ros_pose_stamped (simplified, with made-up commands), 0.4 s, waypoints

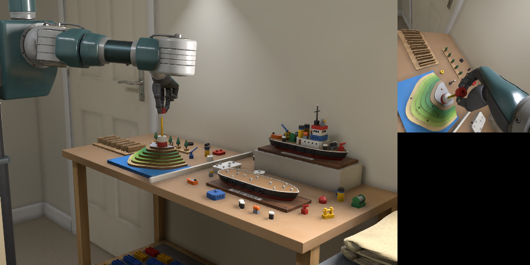R 477 -122 1001, -2 0 -100, 89 45 -2, 21, tips 15 27 124, 24 62 126, 7 63 125, -10 42 56, -22 42 51. Base. Camera -616 -1377 1279, 70 69 -21, 70 -71 0
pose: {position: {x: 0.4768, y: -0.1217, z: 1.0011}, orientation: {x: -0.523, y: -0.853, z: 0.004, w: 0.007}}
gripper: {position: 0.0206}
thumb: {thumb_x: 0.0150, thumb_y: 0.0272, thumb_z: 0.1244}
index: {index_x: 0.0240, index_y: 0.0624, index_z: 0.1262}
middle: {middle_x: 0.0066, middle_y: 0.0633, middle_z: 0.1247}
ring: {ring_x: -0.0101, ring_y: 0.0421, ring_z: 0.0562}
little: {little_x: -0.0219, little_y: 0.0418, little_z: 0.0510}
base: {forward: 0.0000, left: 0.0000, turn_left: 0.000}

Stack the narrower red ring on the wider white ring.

pose: {position: {x: 0.4744, y: -0.1228, z: 0.9704}, orientation: {x: -0.521, y: -0.853, z: -0.012, w: 0.027}}
gripper: {position: 0.0056}
thumb: {thumb_x: 0.0172, thumb_y: 0.0423, thumb_z: 0.1204}
index: {index_x: 0.0223, index_y: 0.0533, index_z: 0.1235}
middle: {middle_x: 0.0063, middle_y: 0.0576, middle_z: 0.1222}
ring: {ring_x: -0.0106, ring_y: 0.0416, ring_z: 0.0567}
little: {little_x: -0.0215, little_y: 0.0418, little_z: 0.0510}
